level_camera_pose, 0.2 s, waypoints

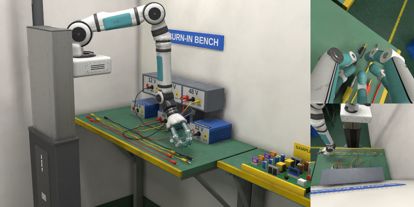R 148 685 1874, 37 77 -52, -91 20 -36, 26, tips 0 -21 147, 20 -6 147, 12 17 147, -13 17 146, -20 -6 146. Base. Camera 752, 0 25 97, 100 -1 0
R537671719537577448409520464026t500500500i500500500m500500500r500500500l500500500 B500500500

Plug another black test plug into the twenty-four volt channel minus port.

R540676714537577448409520464027m500499500r500500501
